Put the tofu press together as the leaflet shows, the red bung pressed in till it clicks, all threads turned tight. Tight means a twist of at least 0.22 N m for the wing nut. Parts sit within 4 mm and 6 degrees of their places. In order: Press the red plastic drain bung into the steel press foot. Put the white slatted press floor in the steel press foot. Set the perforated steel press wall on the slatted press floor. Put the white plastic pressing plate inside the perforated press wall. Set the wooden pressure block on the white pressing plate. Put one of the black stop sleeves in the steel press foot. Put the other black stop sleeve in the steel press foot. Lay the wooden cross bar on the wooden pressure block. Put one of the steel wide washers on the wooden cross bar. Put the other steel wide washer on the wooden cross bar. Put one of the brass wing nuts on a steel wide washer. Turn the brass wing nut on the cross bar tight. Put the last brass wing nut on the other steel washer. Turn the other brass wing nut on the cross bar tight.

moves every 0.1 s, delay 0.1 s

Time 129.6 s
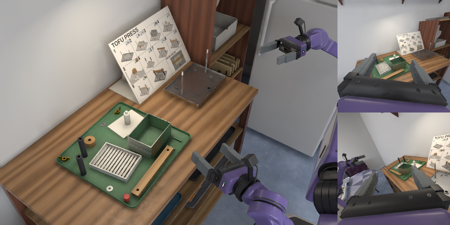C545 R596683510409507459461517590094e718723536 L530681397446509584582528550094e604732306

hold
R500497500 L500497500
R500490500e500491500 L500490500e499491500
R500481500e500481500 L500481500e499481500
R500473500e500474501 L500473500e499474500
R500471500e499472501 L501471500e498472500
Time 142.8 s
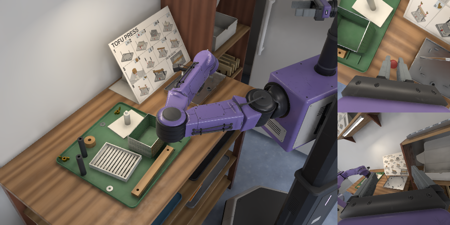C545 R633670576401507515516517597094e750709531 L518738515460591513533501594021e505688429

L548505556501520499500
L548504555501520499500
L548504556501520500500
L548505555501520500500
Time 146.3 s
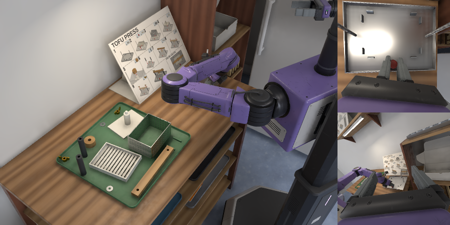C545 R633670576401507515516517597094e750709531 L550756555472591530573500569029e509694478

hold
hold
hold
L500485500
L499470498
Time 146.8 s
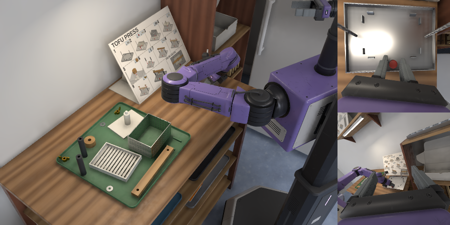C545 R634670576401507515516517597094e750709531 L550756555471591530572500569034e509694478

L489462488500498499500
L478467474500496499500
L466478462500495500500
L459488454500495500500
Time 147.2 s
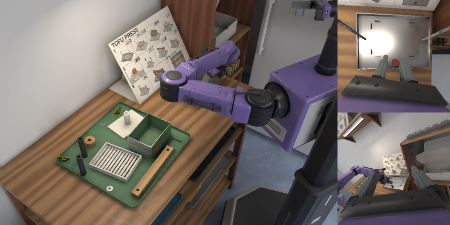C545 R634670576401507515516517597094e750709531 L547745552471591530571500570034e507689473

L456494450499496500500
L456497448499496500481
L456497448499495500500
L455497448499495500500
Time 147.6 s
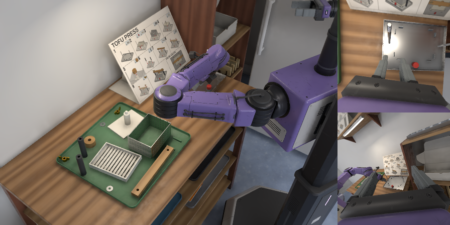C545 R633670576401507515516517597094e750709531 L531742533470591528567500574018e503688444

L454497448499495500500
L454498448499495500500
L454497448499495500500
L455497448499495500500
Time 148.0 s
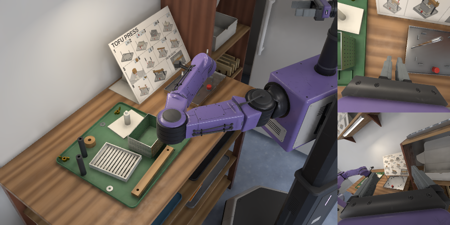C545 R633670576401507515516517597094e750709531 L517741518469591526564500577015e506690425

L455497448499495500500e535507441
L455497448500496500500e538504449
L455497448499496500500
L455496448499495500500
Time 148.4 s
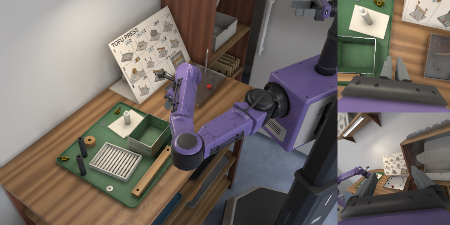C545 R634670576401507515516517597094e750709531 L502740501468591524559500580015e518692404

L455496449499495500500
L455496449500495500500
L455497449500496500500
L455497449500496500500
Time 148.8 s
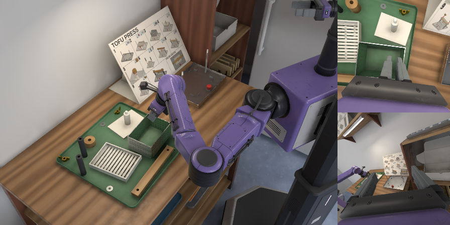C545 R634670576401507515516517597094e750710531 L486738483467592522555500583015e530694392

L455497448499495500500
L455496449499495500500
L455496449499495500500e511499493
L455496449500495500500e508497495
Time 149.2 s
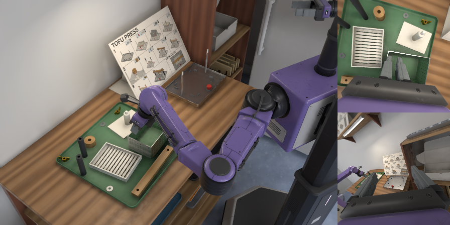C545 R634670576401507515516517597094e750710531 L470737466466592520551500586015e537695387

L455497448500495500500
L456499449500495501500
L459509453499496501500
L463522458499496501500
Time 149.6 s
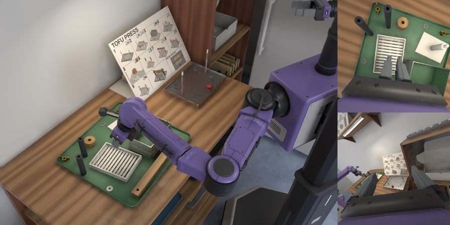C545 R634670575401507515516517597094e750709531 L455736448465592519546499589015e539695386

L474533471
L485537483
L495527494
L499514499
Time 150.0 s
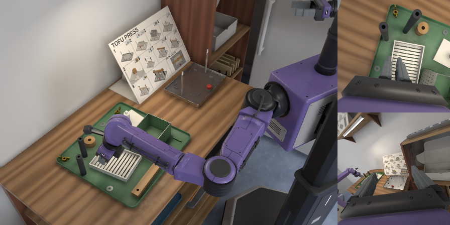C545 R633670575401507515516517597094e750709531 L445745437465592517543500590015e537697387

hold
hold
hold
hold
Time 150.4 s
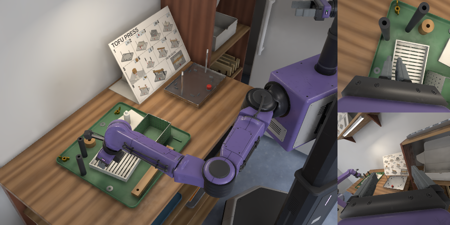C545 R634670576401507515516517597094e750709531 L444749437464592517543500590015e538698387

L500514500
L500526501
L500531501
L500526501
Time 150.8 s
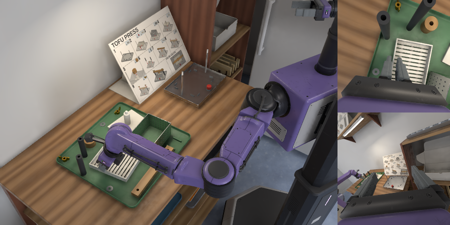C545 R634670576401507515516517597094e750709531 L444754437464592517543500590015e537699387

L500516501
hold
hold
hold
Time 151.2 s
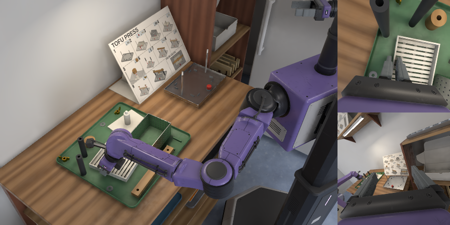C545 R634670576401507515516517597094e750709531 L444759437464592517543500590015e537701387

L500500500500500499485
hold
hold
L500500500500500500500
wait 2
L500483500500501500500
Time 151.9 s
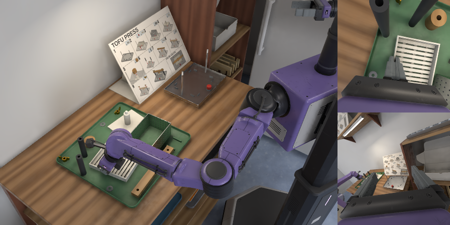C545 R634670576401507515516517597094e750709531 L444760437464592517543500590003e537701388

L500465500500503500500
L501445501500509500500
L503437504500514500500
L509437515500519500500
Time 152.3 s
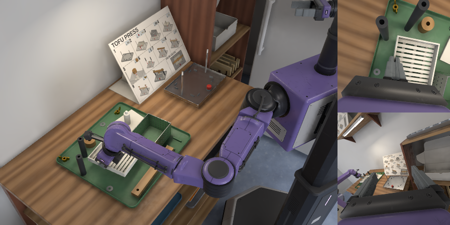C545 R633670576401507515516517597094e750709531 L444747437465592519548500588003e537698387

L515445528500522500500e494483502
L524460544500523499500
L530474555500522499500
L534484562501521499500
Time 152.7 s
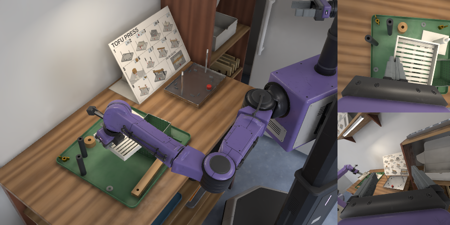C545 R633670575401507515516517597094e750709531 L450730447471592526568501573003e536693387

L535489564501520500500
L535490563501520500500
L536491563500520500500
L536490563500520499500
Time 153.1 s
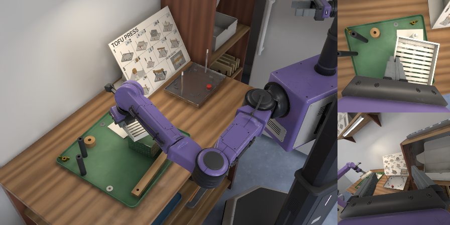C545 R633670576401507515516517597094e750709531 L462726468478592533584501555003e531693390

L536490563500520499500
L536490563501520499500
L536490562501520500500
L536490562501520500500
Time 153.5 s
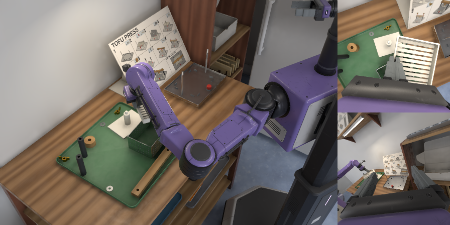C545 R633670576401507515516517597094e750709531 L474723490487592537594500534003e523692398

L535490562500520500500
L535490562500520500500
L535490562500520500500
L536490561501519500500
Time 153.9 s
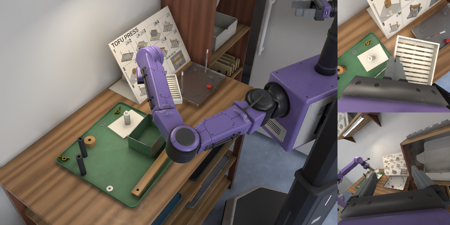C545 R633670576401507515516517597094e750709531 L486720511495592538599500511003e513690410

L536490561501519499500
L536490561501519499500e480494556
L536490561501520500500
L536491561501520500500
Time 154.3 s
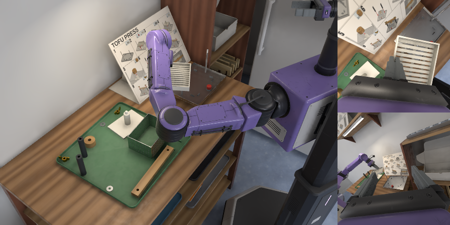C545 R633670576401507515516517597094e750709531 L500716535506592538599500485003e504687433

L535491561501520500500
L535490561501519500500
L535490561501519500500
L535491561501519500500
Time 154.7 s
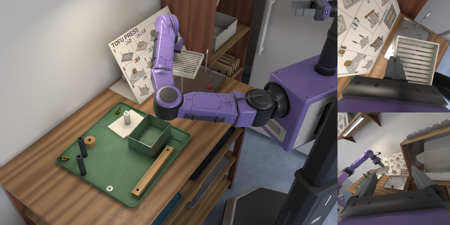C545 R633670576401507515516517597094e750709531 L511713553514592536594500465003e503685449

L534496559500519500500
L529512552500517500500
L523532541501513500500
L514552525501508500500
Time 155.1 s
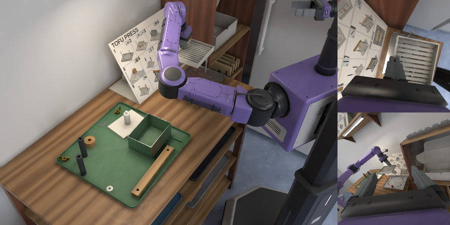C545 R634670576401507515516517597094e750709531 L522714572521592532584500445003e507682471

L505564511e500530507
L500569503
L499569499
L499563499
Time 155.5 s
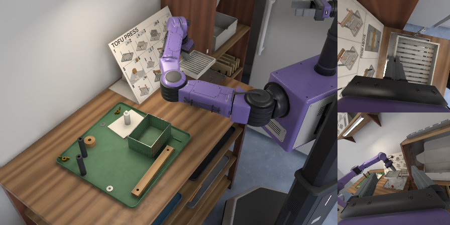C545 R633670576401507515516517597094e750709531 L525735577523592532581500441003e508690476

L499553499
L499534499
hold
hold
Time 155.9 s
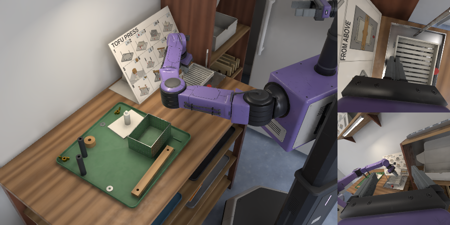C545 R633670576401507515516517597094e750709531 L525752577523592532581500441003e508698475

hold
hold
hold
L500506499499500499500
L500512499
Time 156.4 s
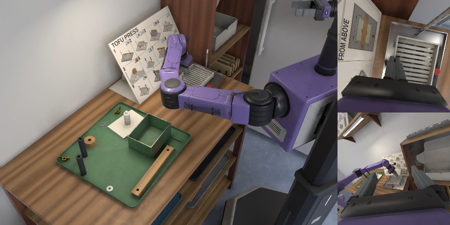C545 R633670576401507515516517597094e750709531 L525752577523592532581500441003e508698475

L500515499
L500513500500501499500
L500509500
hold
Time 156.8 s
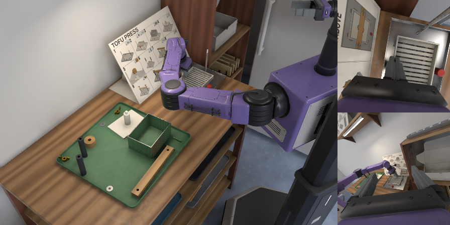C545 R633670576401507515516517597094e750709531 L525757576524592531580499441003e508700476

hold
hold
hold
L500501500500500500511
hold
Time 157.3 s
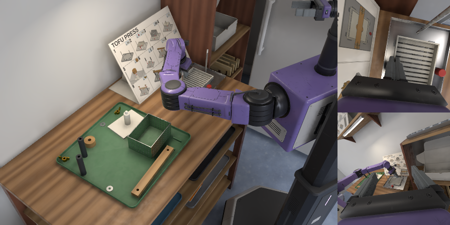C545 R634670576401507515516517597094e750709531 L525757576524592531580499440003e509700476

hold
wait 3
L500485500500499500500
L500469500500497500500
L498452498500490500500
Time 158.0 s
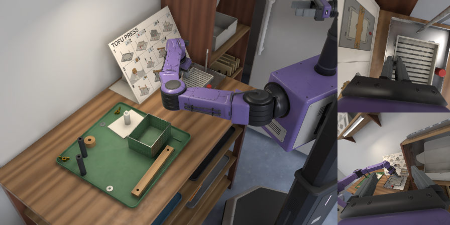C545 R634670576401507515516517597094e750709531 L525756576524592531580499441014e508700476

L494448494500484500500
L485457481500479500500e491487476
L476471468500478500500
L467485455500478500500
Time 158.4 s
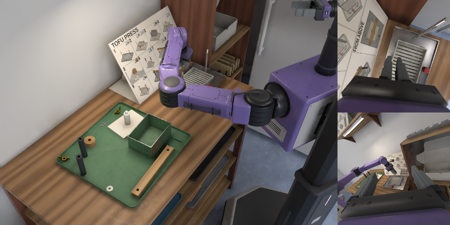C545 R634670576401507515516517597094e750709531 L523740574519592535589499454014e506694472

L463493449499478500508
L461497446499478500500
L462498445499477500500
L463499443499477500500
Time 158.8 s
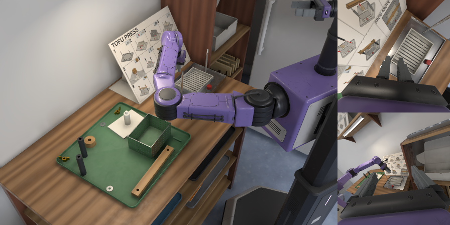C545 R633670575401507515516517597094e750709531 L511736558509592538598499479022e503692454

L464498442499477500500
L466498441499478500500
L468498440500478500500
L471498438500477500500
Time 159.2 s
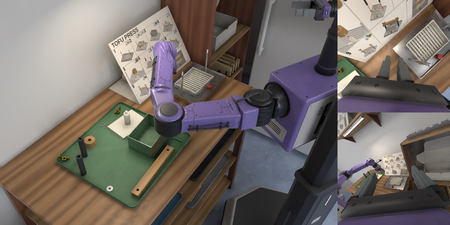C545 R633670576401507515516517597094e750709531 L498735539498592539600499506022e504691434

L474498437499477500500
L477498436499477500500
L480499435499477500500
L482499434499477500500e533494452
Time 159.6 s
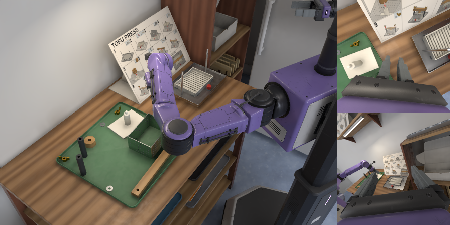C545 R634670576401507515516517597094e750709531 L488734515486592537593499536022e513689411

L485499433499478500500e537493452
L487499432499478500500e540492456
L488498432499478500500
L488498432499477500500
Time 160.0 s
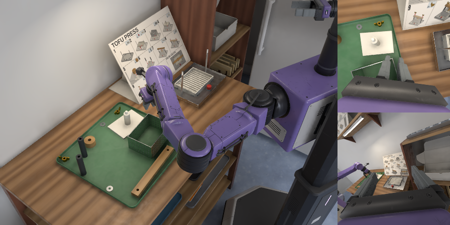C545 R633670576401507515516517597094e750709531 L483734495478592533583500556022e523687398

L488498432499477500500
L488500432500477499500
L489502435500479499500
L492512449499484500500
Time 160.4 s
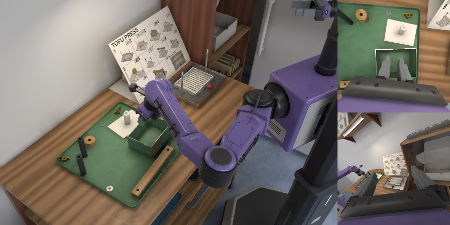C545 R634670576401507515516517597094e750709531 L479733470470592525562499579022e542687384

L495520466499489500500
L497519483e510498496
L499511493
L500504498
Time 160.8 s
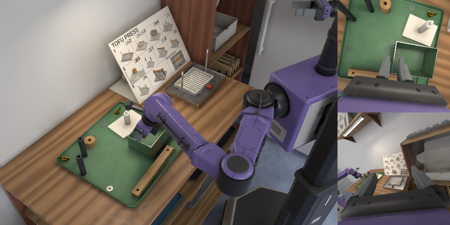C545 R634670575401507515516517597094e750709531 L477738458467592521552500586022e547688381

hold
hold
hold
L500508504
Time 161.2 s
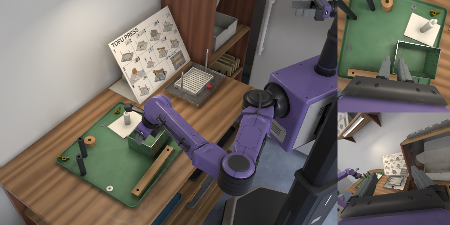C545 R634670576401507515516517597094e750710531 L477739458467592520551500586022e547687381

L501517506
L501524506
L501526503
L501522501
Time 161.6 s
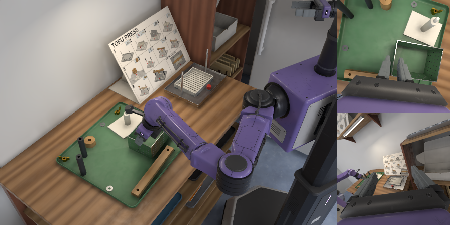C545 R634670576401507515516517597094e750710531 L477744459467592520552500586022e546688382

L500516500
L500509500
hold
hold
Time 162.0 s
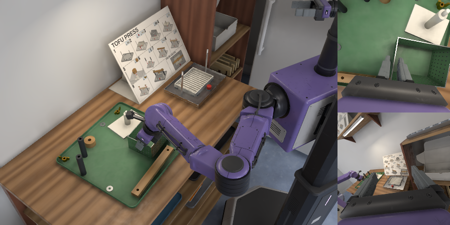C545 R634670576401507515516517597094e750710531 L477750460467592520551500586022e545689382

hold
L500500500500500500478
hold
hold
